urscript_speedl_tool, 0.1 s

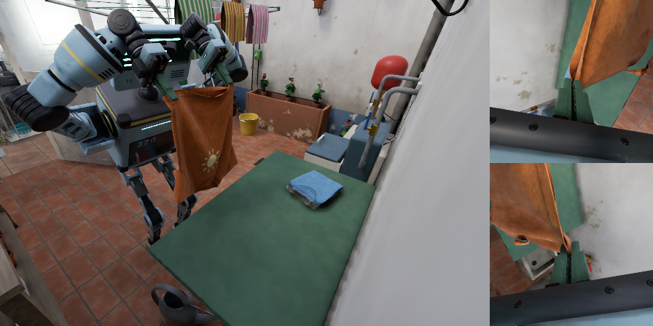R -189 177 581, 57 71 -42, 57 -71 -42, 3. L -53 176 768, 56 70 -43, -56 71 43, 3. Base. Camera 1409, 2 55 84, 100 -3 0

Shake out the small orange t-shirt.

speedl(in_tool([-0.011, -0.026, -0.012, 0.10, 0.01, 0.01]), a=5) # right
rq_move(243) # right
speedl(in_tool([0.007, 0.027, -0.014, -0.10, 0.00, 0.00]), a=5) # left
rq_move(242) # left
set_base([0.000, 0.000, 0.00])
